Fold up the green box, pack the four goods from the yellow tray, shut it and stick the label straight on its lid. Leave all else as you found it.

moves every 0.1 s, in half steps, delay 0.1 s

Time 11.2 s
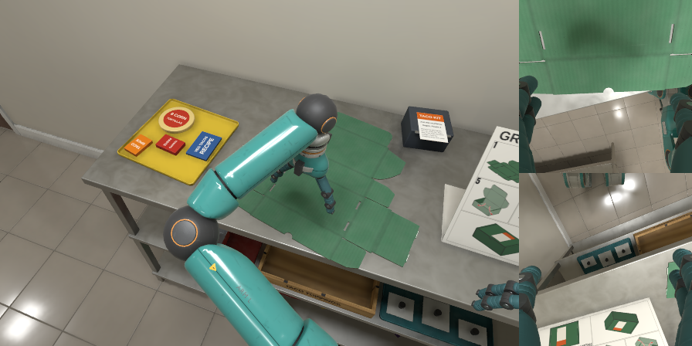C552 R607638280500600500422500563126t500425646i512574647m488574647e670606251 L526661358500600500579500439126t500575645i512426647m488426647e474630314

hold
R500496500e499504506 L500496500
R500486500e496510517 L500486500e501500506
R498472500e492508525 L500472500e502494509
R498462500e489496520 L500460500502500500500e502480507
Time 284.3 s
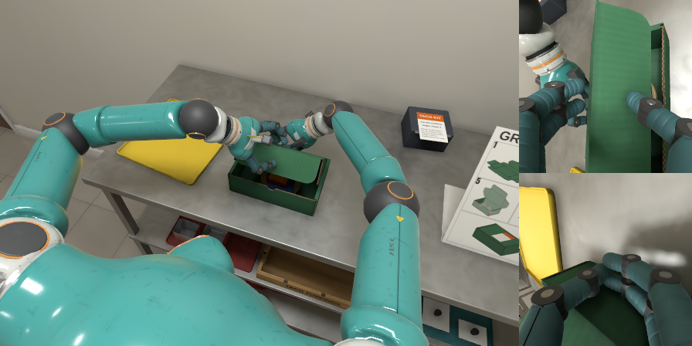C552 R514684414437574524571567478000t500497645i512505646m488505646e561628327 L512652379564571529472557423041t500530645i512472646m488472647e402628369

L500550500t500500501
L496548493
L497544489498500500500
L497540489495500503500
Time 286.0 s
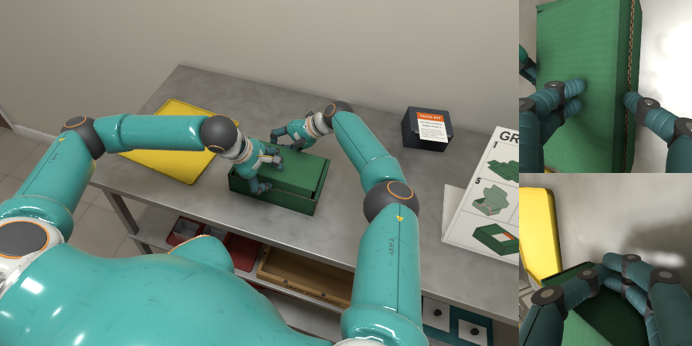C552 R514684414437574524571567478000t500497645i512505646m488505646e561628327 L509668374544587523468539414038t500526644i512472646m488470647e410631370

R532482495 L497520489498494516500t500503501
R561460494500500498500 L499522494
R572448491503494488500t500496500i500503500m500503500 L499524498
R570450484508486475500t500487501i500511501m500512501 L499524498
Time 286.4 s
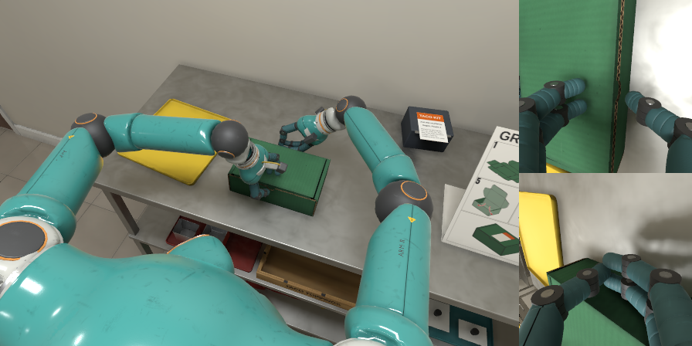C552 R522679413438575524572566478000t500496645i512506646m488505646e565625325 L509672372535591525468536413039t500529645i512472646m488474646e415629370

R565452477515474454500t500481501i500516501m500517501 L499516498m500503499
R562454472520466437500t500484500i500514500m500515500 L498504500m500503500
R561456470519462431500i500509500e535414484 L491476504m500503500
R563456470520462429500t500496500e532414479 L482446514496500499500t500496500i500504500m500505501
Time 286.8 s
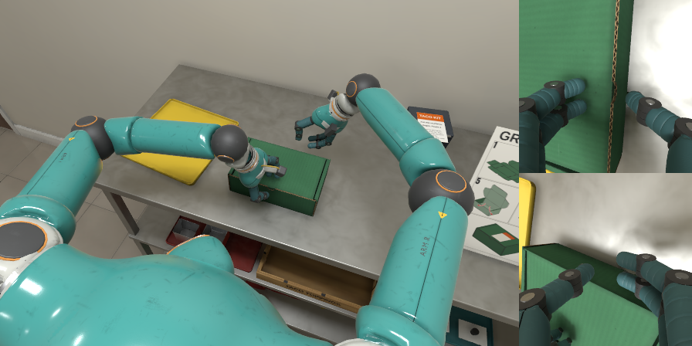C552 R537668407465591523593536501025t500478645i512520647m488521647e575613322 L508674372534591524467536413039t500529645i512472646m488474646e415631370

R565458471521462429500e527422476 L480432532490502491500t500495500i500505500m500504501
R568460473521462431500 L482436549481506483500m500503501
R578470484520464435500 L483446568473508475500t500495500i500505500m500504500
R589480497517468440500 L484452581466510471500t500496500i500505500m500505500
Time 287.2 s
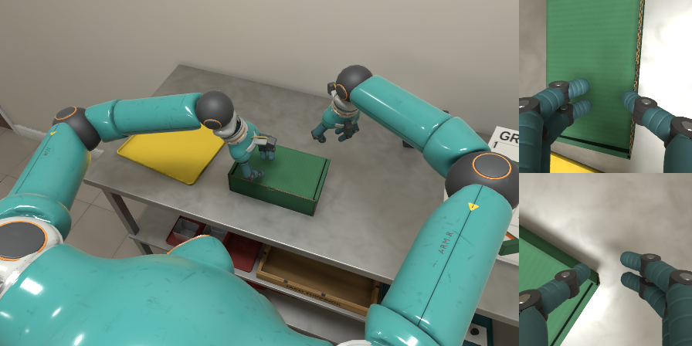C552 R552660401506594533594483530030t500476645i512523647m488523646e581596317 L504660380542589515468530410029t500524645i512477646m488479647e408625371

R600486510516470444500 L487454587464510469500t500496500i500505500m500505500
R607490516518470445500e525484475 L489456580468510470500t500496500i500505500m500505500
R611494517518470445500e525490473 L494474548480506481500t500496500i500505500m500505500
R613492517517470447500e528498472 Lt500496500i500505500m500505500
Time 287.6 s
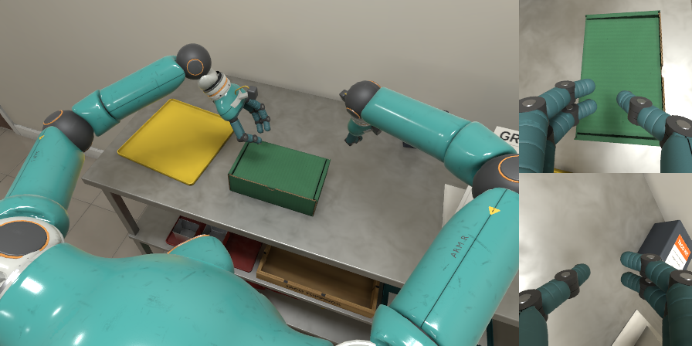C552 R575657403535580549569443545030t500476645i512523647m488523646e586591311 L502651397561579490466514407018t500519645i512482647m488485647e403627370

R613492517517472447500e530506470 Lt500496500i500505500m500505500
R617496518517472447500e532516471 L500504500500500500500t500496500i500505500m500505500
R617496520518470445500e534522469 Lt500496500i500505500m500505500
R607492518517472448500e530524470 L500498500t500496500i500505500m500505500
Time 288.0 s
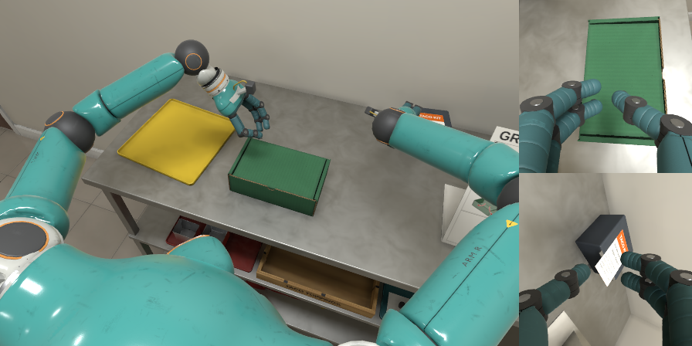C552 R600654407550556566531418547030t500476645i512523647m488523646e592592304 L502650397562578488466513407008t500514645i512488647m488490647e404627370

R568498508510482467500 Lt500496500i500505500m500505500
Lt500496500i500505500
Lt500496500i500504500
R498502501 Lt500496500i500503500
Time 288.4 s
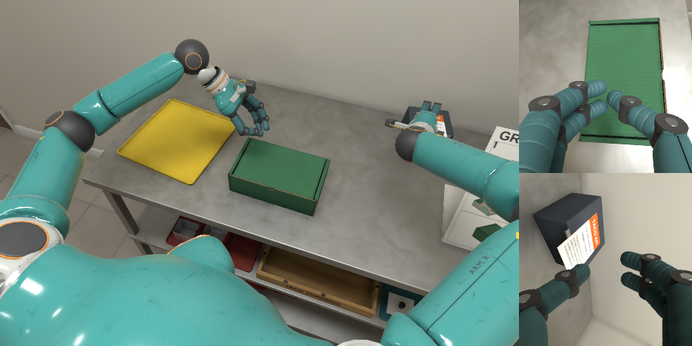C552 R612653409552542574508411545030t500476645i512523647m488523646e597595300 L502650397562578489466513407000t500510645i512494647m488495647e404627369

R502506500502500500500i500499500 Lt500496498i500504498m500504498
R513526499511500498500t500504499i500497499m500497499 L500500500t500485492i500513494m500513494
R523550497519500497500t500502500i500498500m500498500 Lt500475484i500521488m500521488
R528564495521500497500t500504499i500496499m500497500 Lt500481489i500516492m500516492
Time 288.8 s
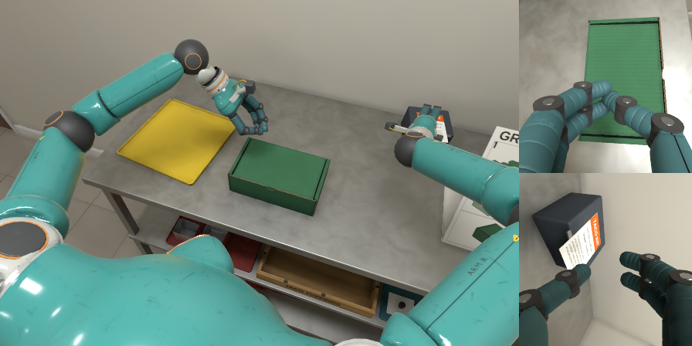C552 R614657409552538576508409541027t500478645i512521646m488522646e597598300 L502650397562578488466513407000t500504643i512499645m488499646e404627369

R530562497523500497500t500500501i500500501m500499500e507568498 Lt500488494i500509495m500510495
R529556499524500496500i500501500e500566500 Lt500495498i500504498m500504498
R526554502522500495500e495568503 Lt500502500i500499500m500499500
R524540512515500497500t500499500e489552510 Lt500502500i500498500m500498500
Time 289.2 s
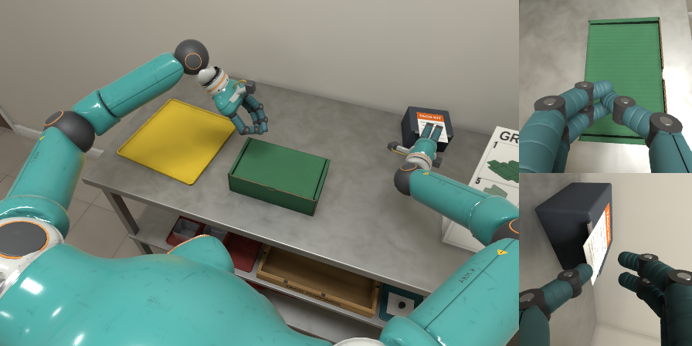C552 R620669408553524581505403525025t500478646i512521647m488520646e599612299 L502650397562578489466513407000t500504644i512499645m488499646e404627369

R521528522 Lt500502500i500499500m500499500
R521514530
R519512531m500501501
R514506520
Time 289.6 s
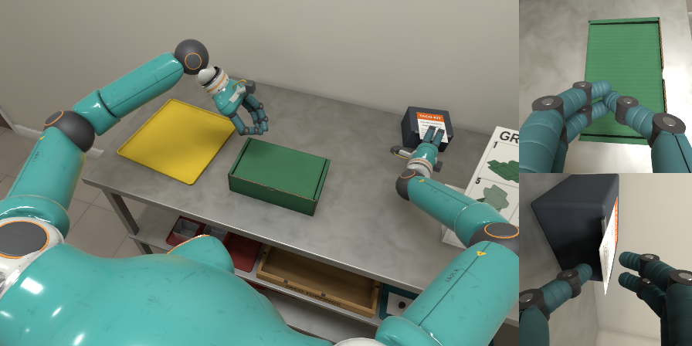C552 R625675413553519582504402520026t500478646i512521646m488520646e596621302 L502650397562578489466513407000t500506644i512497645m488497646e404627370

hold
hold
Rt500505500i500496500m500495500
Rm500494500 Lt500500501
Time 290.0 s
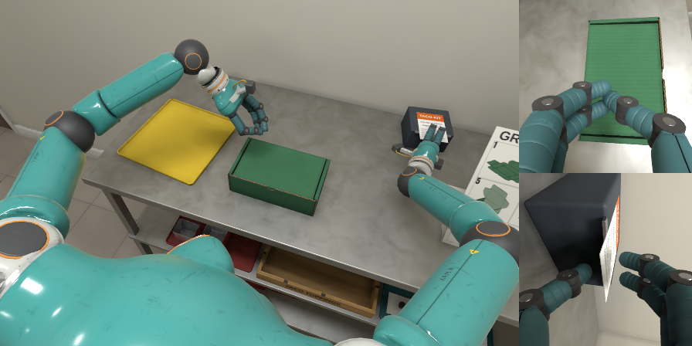C552 R626675415553519582504402521027t500478646i512521646m488521647e594623304 L502650397562578488466513407000t500506644i512497645m488497646e404627370

Rt500506500i500496501m500494500 Li500501500
Rt500506500i500496501m500494500
Rt500506500i500495500m500494500 Lm500501500
Rt500506500i500494500m500494500 Li500501500
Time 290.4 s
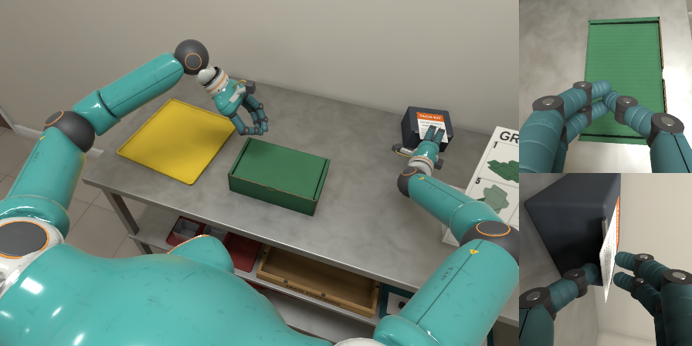C552 R626675415553519582504402521013t500485646i512516647m488514647e594623304 L502650397562578488466513407000t500506644i512497646m488497646e404627370

Rt500506500i500494500m500494500
Rt500506500i500494500m500494500 Lt500499500
Rt500505500i500494500m500494500
Rt500501499i500496499m500498499
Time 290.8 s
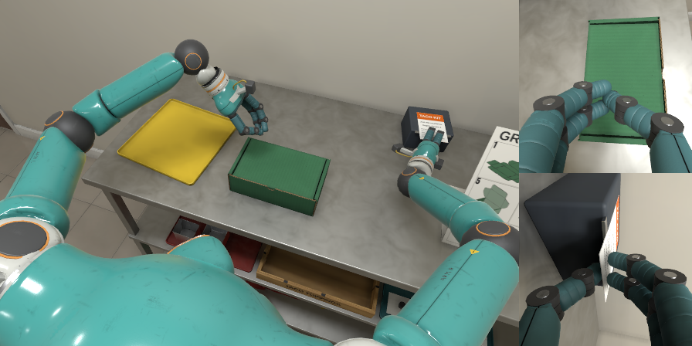C552 R626675415553519582504402521000t500492646i512510647m488508647e594623304 L502650397562578488466513407000t500506644i512497646m488497646e404627370

Rt500505497i500496497m500495497
Rt500510495i500493496m500492496
Rt500513493i500491495m500490495
R499500498t500512494i500491496
R497494489
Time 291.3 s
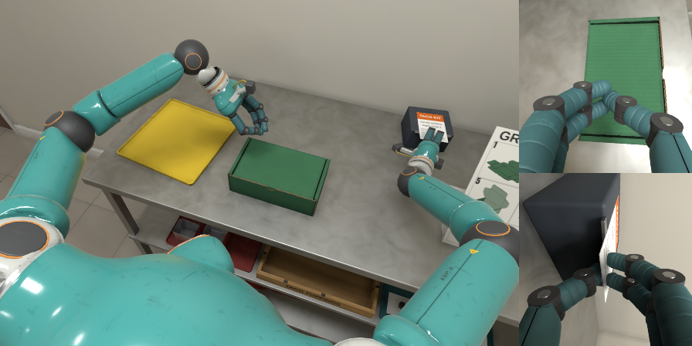C552 R626675415553519582504402520000t500494645i512508646m488506647e594623304 L502650397562578488466513407000t500506644i512497646m488497646e404627370

R495484478
R489476469
R485466468
R481460467e523458473
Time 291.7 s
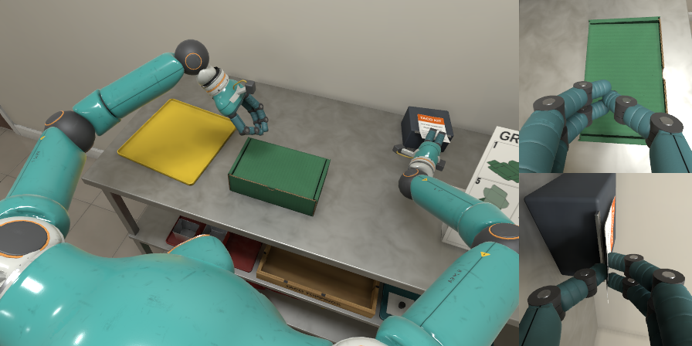C552 R625672411553520582504402521000t500494645i512508646m488506646e597620301 L502650397562578488466513407000t500506644i512497646m488497646e404627370

R478454464e524454471
R474452456e523454464
R469450449e524456461
R468444447e521456458
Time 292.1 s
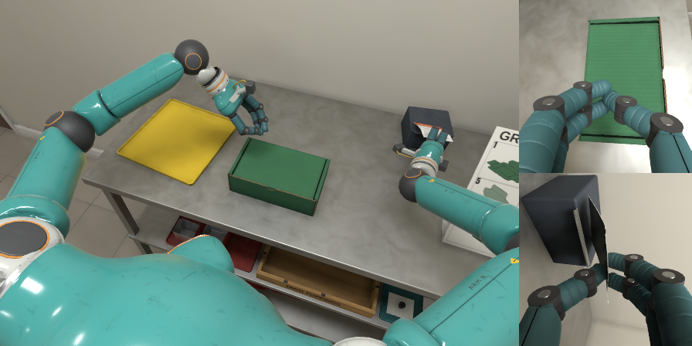C552 R620663403553520582504402521000t500494645i512508646m488506646e602611294 L502650397562578488466513407000t500506644i512497646m488497646e404627370

R469452449e518462459
R481466469
R492494490
hold
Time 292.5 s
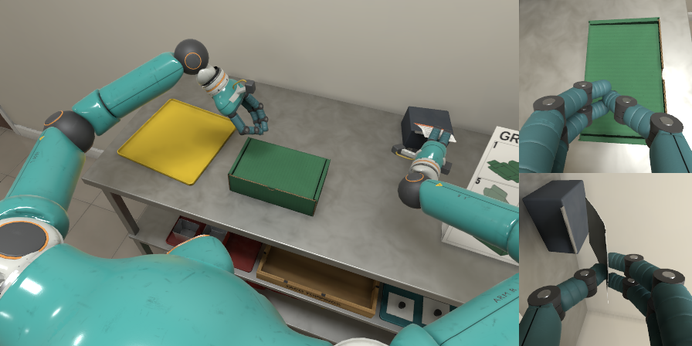C552 R614653393553520582504402521000t500494645i512508646m488506646e606603286 L502650397562578488466513407000t500506644i512497646m488497646e404627369

R501498502
hold
hold
hold
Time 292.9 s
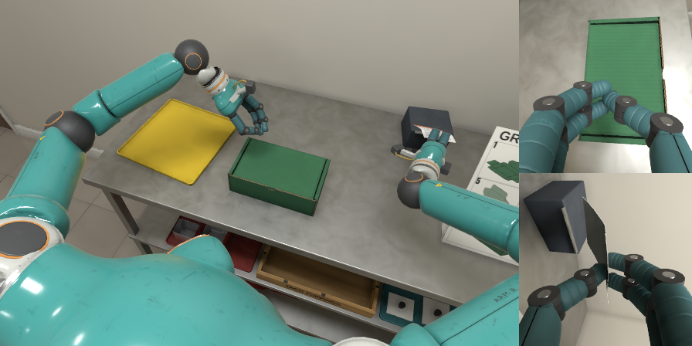C552 R614653393553520582504402521000t500494645i512508646m488506646e606603286 L502650397562578488466513407000t500506644i512497646m488497646e404627370

hold
R500500500
hold
hold
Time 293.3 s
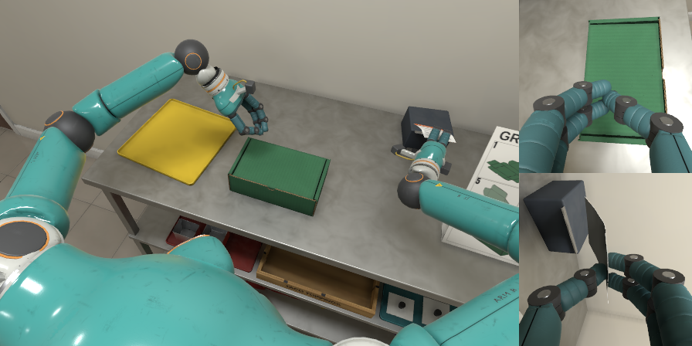C552 R614653393553520582504402521000t500494645i512508646m488506646e606603286 L502650397562578488466513407000t500506644i512497646m488497646e404627370

R454498495500502500500 L501500502
R408496488498504500500e484500533 L503502503
R386496485498506500500e476500546 L503502503
R389496483498506500500e471506553 L503500505502500500500
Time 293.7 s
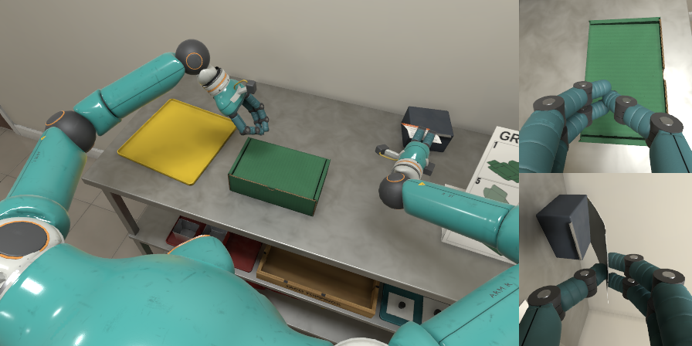C552 R602652392555520581505402521000t500494645i512508646m488506646e605603289 L503650397562578488466513407000t500506644i512497646m488497646e404627370

R390496486500506500500e465510557 L505500505
R391496484500506500500e458512562 L505500503
R390496486500506500500e451514566 L503500503500500498500
R390496486498506500500e443516566 L503500503502500499500
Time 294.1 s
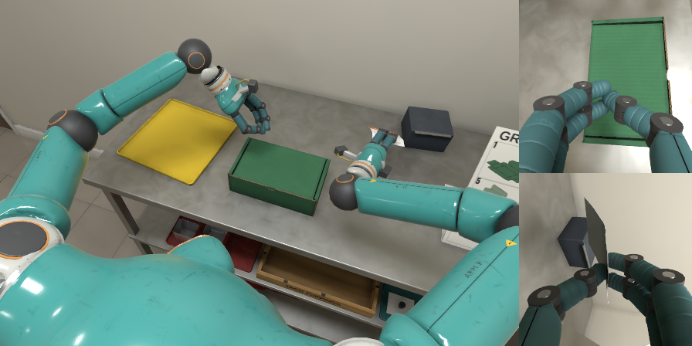C552 R578651389558520579505402521000t500494645i512508646m488506646e597605301 L504650398561578489466514407000t500506644i512497646m488497646e405627370

R388498485498506501500e434520568 L503502503
R388494485500506502500e426520566 L505498503
R391500484498506500500e420524565 L503502503
R392496486498506500500e411516561 L503500505
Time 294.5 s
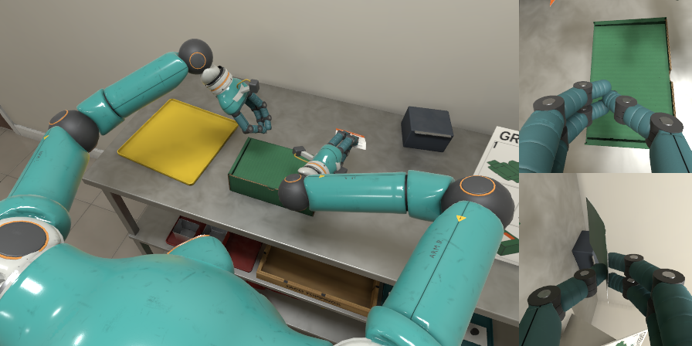C552 R554651386562522576507403522000t500494645i512508646m488506646e584608315 L505651399562578490466515407000t500506644i512497646m488497646e406627370

R388496485498506501500e383466564 L503500505502500499500
R389496483498506500500e358420560 L503500503
R395498483500506500500e354420542 L503500503
R406506481498506501500e368448525 L503502505
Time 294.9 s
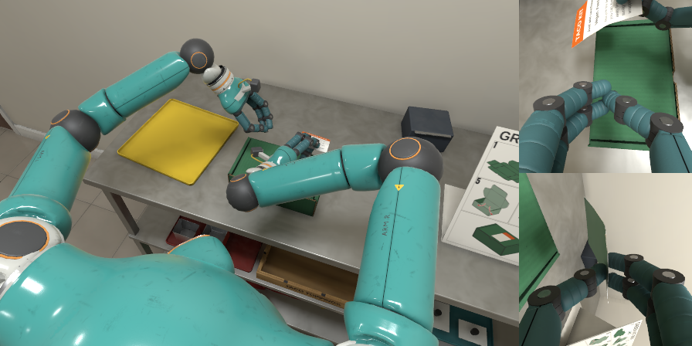C552 R530650383565522573507403523000t500494645i512508646m488506646e560602329 L505650400562578490466516407000t500506644i512497646m488497646e406627370

R433522479493504502500e406476512 L505500503502500500500
R464538479491502504500e445496507 L505502503
R487542485489502503500e468498503 L505500503
R498542493487500503500e481496502 L503504503500500498500
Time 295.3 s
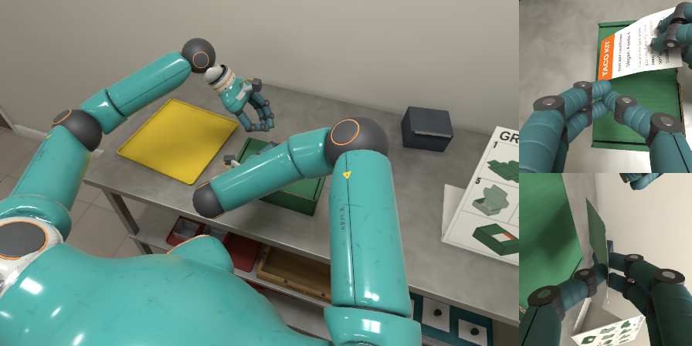C552 R518655379566526570510404526000t500494645i512508646m488506646e539595333 L506651401562578491466517408000t500506644i512497646m488497646e407627370

R498530500489500503500e488492499 L503516503
R500526500491500504500i500492497m500489495e492496500 L503538503
R500522500493500504500e492496500 L505546503
R500522500493500502500e492498500 L503544505
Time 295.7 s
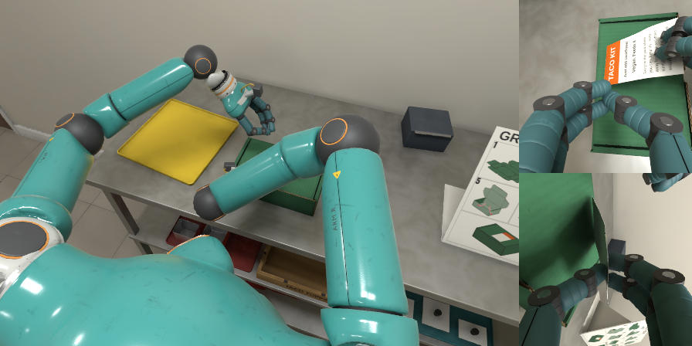C552 R518662378566533568512406533000t500494645i512508646m488506646e536594333 L507656401563577491466517408000t500506644i512497646m488497646e408629370

R500512500e494498499 L501526502
hold
hold
R500502500 L500502500
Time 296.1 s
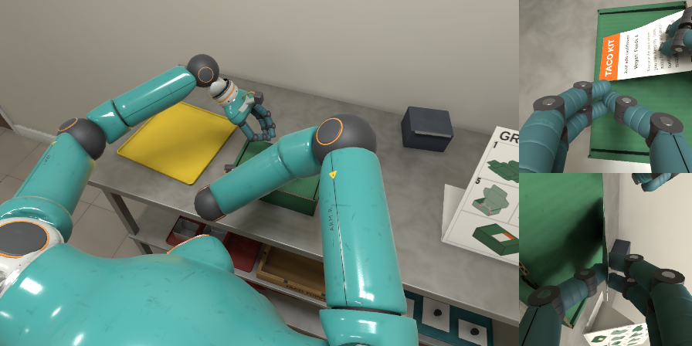C552 R518664378565535567513407535000t500494645i512508646m488506646e534594333 L507660402563577491466517408000t500506644i512497646m488497646e408632369

L504502499
L523504491
L544508482
L555512476
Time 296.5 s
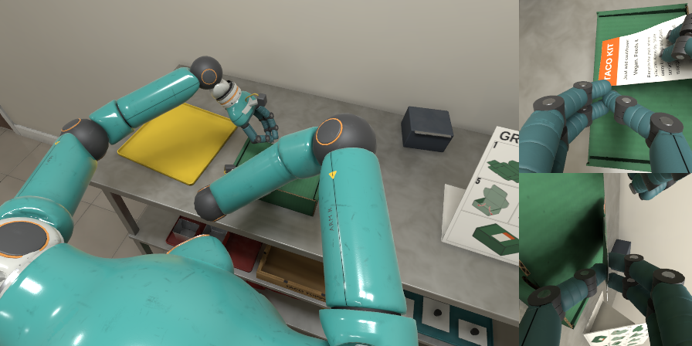C552 R517665378565535567513407535000t500494645i512508646m488506646e534594333 L511661400563577491466517408000t500506644i512497646m488497646e409632369

L553516478
L544520482
L534526486
L521528491
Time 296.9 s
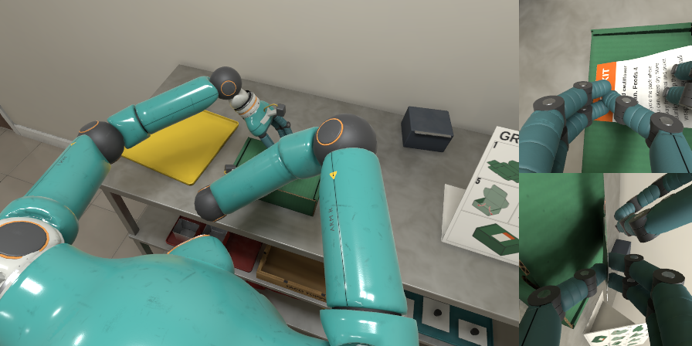C552 R518665378565535567513407535000t500494645i512508646m488506646e534594333 L521665396563577491466517408000t500506644i512497646m488497646e417634369

L509526496
L502526500
L500524502
hold
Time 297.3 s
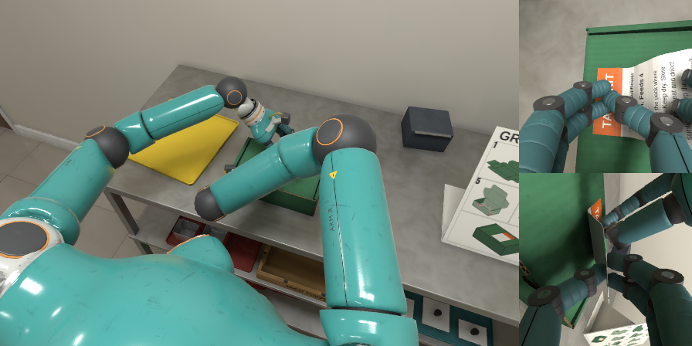C552 R518664378565535567513407535000t500494645i512507646m488507647e534594333 L523670395563577491466518408000t500506645i512497646m488498646e419637368

L498516500
hold
hold
Rt500508496i500495498m500491496
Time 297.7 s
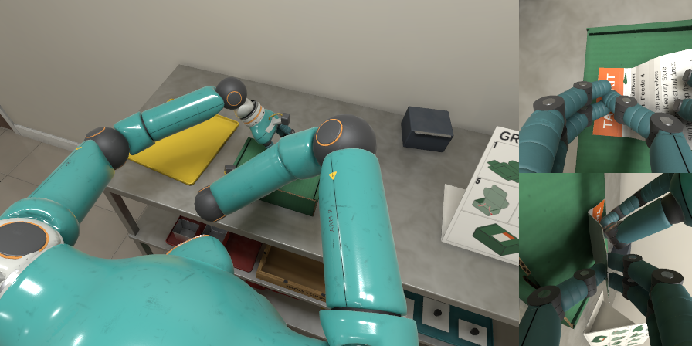C552 R518665378566535567513407535000t500494645i512506646m488507647e534594333 L523670395564577492466518408000t500506645i512497646m488498645e419637368

Rt500503499i500498500m500497499
Rt500499500i500501500m500501500e492488498
Rt500498500i500502500m500502500 Lt500500499
Rt500497500i500504500m500503500
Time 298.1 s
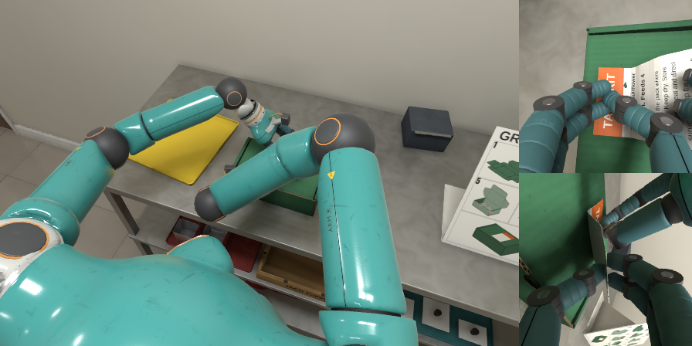C552 R518665378565535567513407535000t500493645i512507646m488508647e534594333 L523670395564577492466518408000t500506645i512497646m488498645e419637368

Rt500496500i500505500m500504500
Rt500490500i500508500m500508500
Rt500488500m500507500
Rt500489500
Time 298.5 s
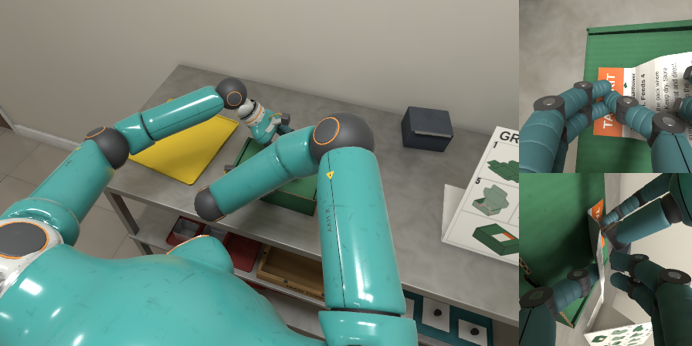C552 R517665378565535567513407535010t500486645i512514646m488513647e533593333 L523670395564577492466518408000t500506644i512498646m488498645e419637368

Rt500493500
Rt500496501
Rt500499501e494490499
hold
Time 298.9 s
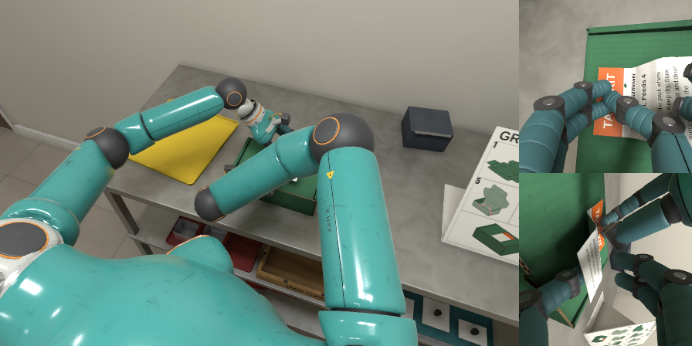C552 R517665378565535567513407535022t500477645i512516646m488517647e533593333 L523670395564577492466518408000t500506644i512498646m488498645e419637368

R502498500t500502500
Rt500502500e496492499
Rt500503500
R500498500
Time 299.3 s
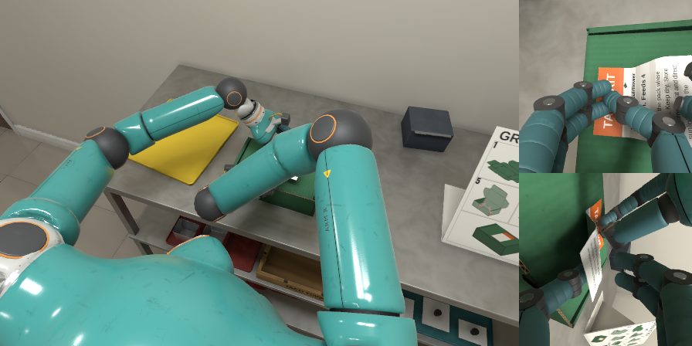C552 R517664378565535567513407535020t500479645i512516646m488517647e532591333 L523670395564577492466518408000t500506644i512498646m488498645e419637368

R495498495t500502500
R490500491t500502500
R486502488
R487500486
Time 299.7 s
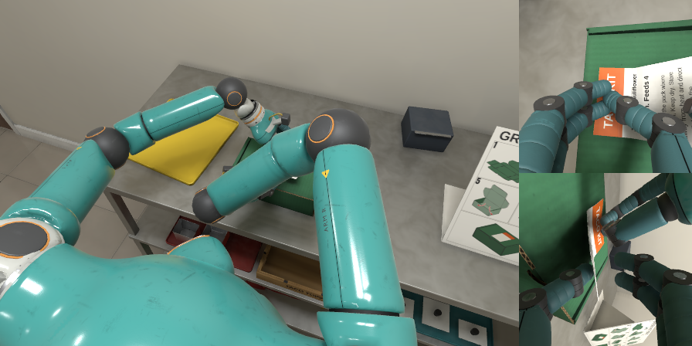C552 R516664377565535567513407535020t500480646i512516646m488517647e531591333 L523670395563577492466518408000t500506644i512498646m488499645e419637368

R485498484t500504499e484494498 Lm500499501
R484498482e476488496
R485500484t500504499e474486496
R488500489t500501499e479488495 Lt500499500
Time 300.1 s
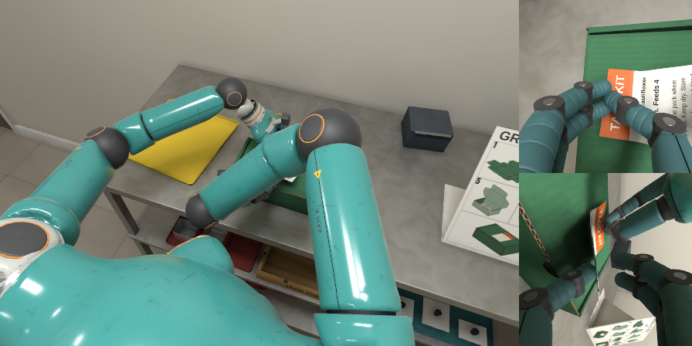C552 R513664374565535567513407535017t500482646i512516646m488517647e528590332 L523670395563577492466518408000t500507644i512498646m488499645e419637368

R493502494e488494497 Lm500499501
Rt500499500 Lt500499500
Lt500500499
Lt500500499
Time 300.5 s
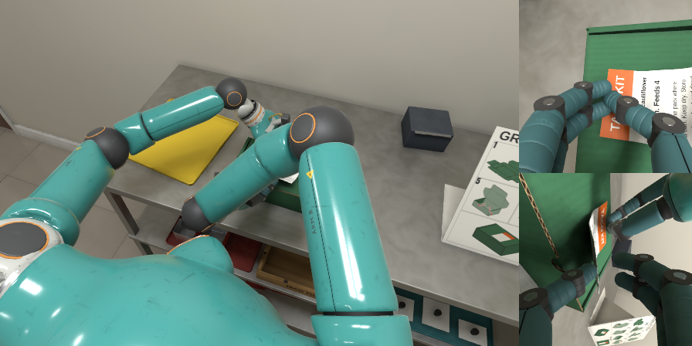C552 R512664372565535567513407535017t500483645i512516646m488517647e525589332 L523670395563577492466518408000t500506644i512498646m488499644e419637368

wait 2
Lt500500501m500498502
hold
R500502502
Lt500499500
hold
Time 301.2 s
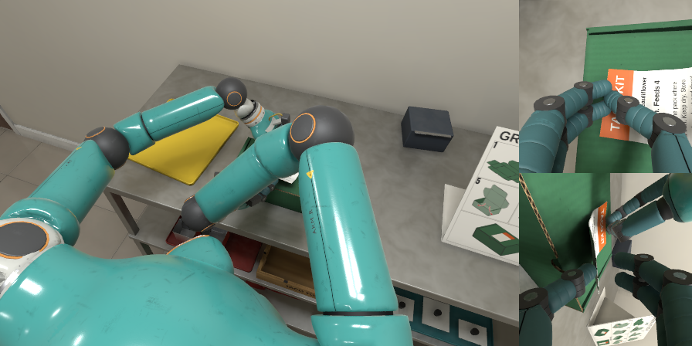C552 R512664373565535567513407535017t500482645i512516646m488517647e525589332 L523670395563577492466518408000t500507644i512498646m488499644e419637368

hold
L494496501
R500500502 L487478501
L487462501500500502500
L488456499
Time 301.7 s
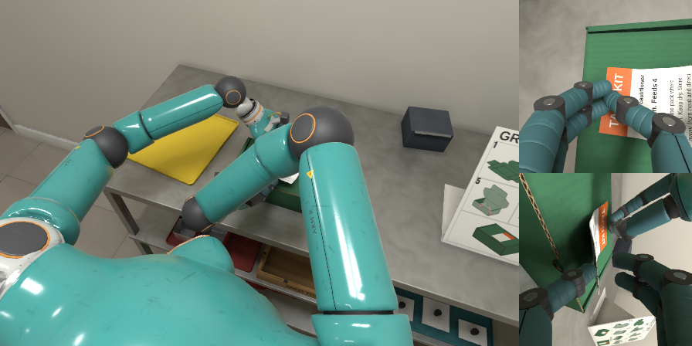C552 R512664373565535567513407535017t500482645i512516646m488517647e525589332 L522668395563577491466517408000t500507644i512498646m488497646e418636369

R505502503 L492474498498500500500
R510502509 Lm500501500
R511502513
R509502513
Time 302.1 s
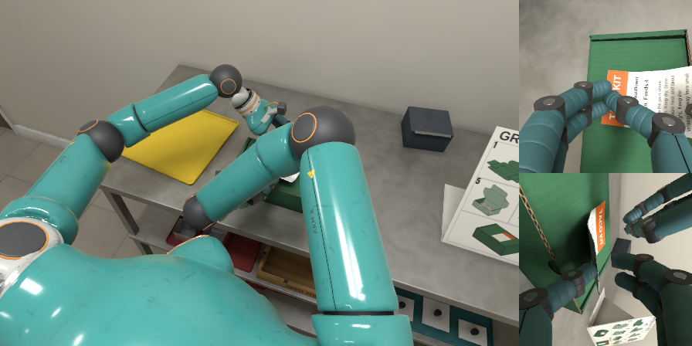C552 R513664374565534567513407535017t500482645i512516646m488517647e525589332 L520662395563577491466517407000t500507644i512498646m488497646e417633370

R510502511
R508502508
R505502505
hold
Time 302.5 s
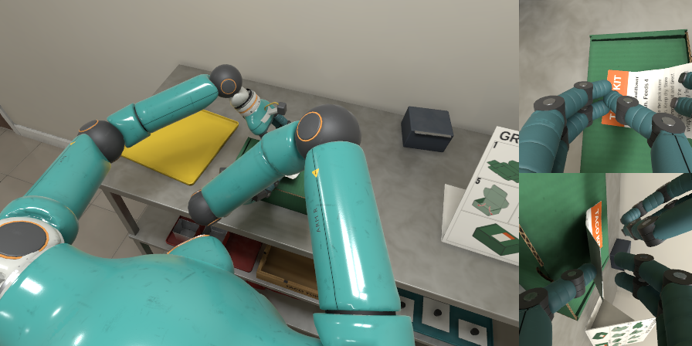C552 R515664376565535567513407535017t500482645i512516646m488517647e527589332 L520662395563577491466517407000t500507644i512498646m488498646e417633370

hold
Lt500499500
hold
hold
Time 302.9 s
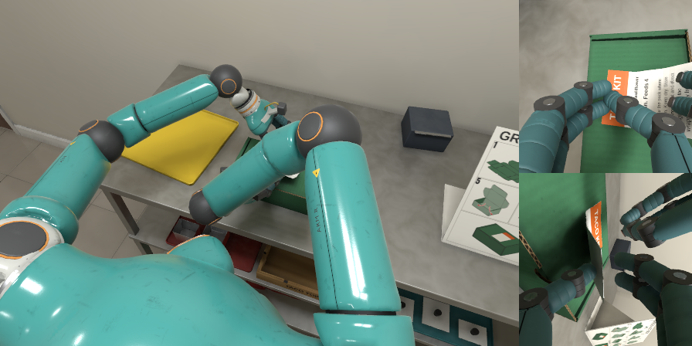C552 R515664376565535567513407535017t500482645i512516646m488517647e527589332 L520662395563577491466517407000t500507644i512498646m488498646e417633370

hold
R500502498
hold
hold
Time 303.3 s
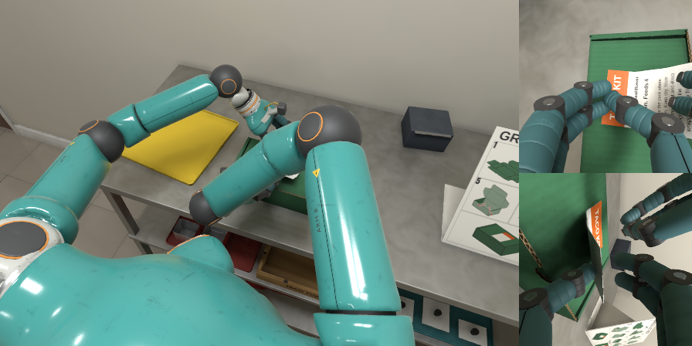C552 R515664376565535567513407535017t500482645i512516646m488517647e527589332 L520662395563577491466517407000t500506644i512498646m488498646e417633370

hold
Rt500505500i500496500m500494500 L474502506e475494500
L445502513500500502500
Rt500505500i500496500m500494500 L437506515498500501500
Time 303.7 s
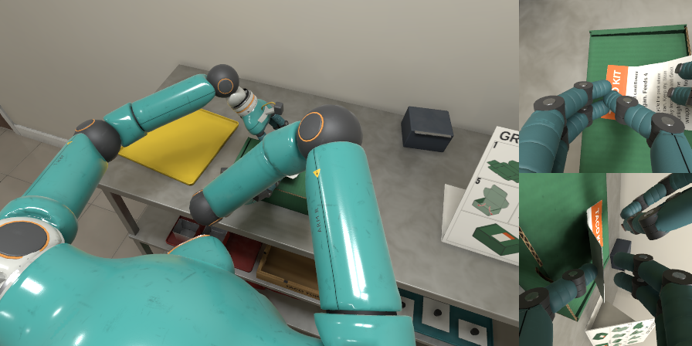C552 R515664376565535567513407535013t500485645i512515646m488514647e527589332 L517663396562578491466517407000t500506644i512498646m488498646e416633370

Rt500505500i500496500m500494500 L443512513
Rt500505500i500496500m500494500 L466524506
Rt500505500i500496500m500494499 L485534504
Rt500505500i500495500 L496536501
